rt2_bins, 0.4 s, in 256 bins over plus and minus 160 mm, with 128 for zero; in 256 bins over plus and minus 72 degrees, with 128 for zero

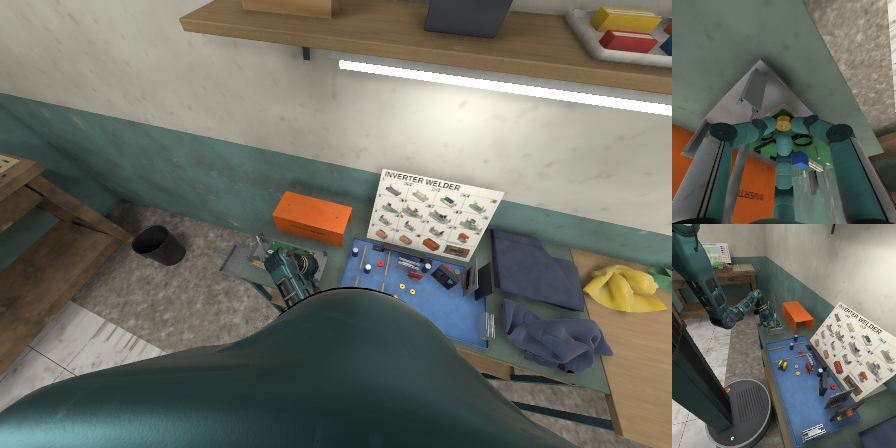R 378 197 42, 23 22 -95, -24 96 16, 15, tips 0 -20 152, 16 9 152, -8 5 150. Base. Camera 98 14 852, 53 10 -84, 19 -98 0

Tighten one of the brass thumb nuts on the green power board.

0 128 128 128 128 127 127 255 128 137 124 114 120 122 138 122 122 128 128 128
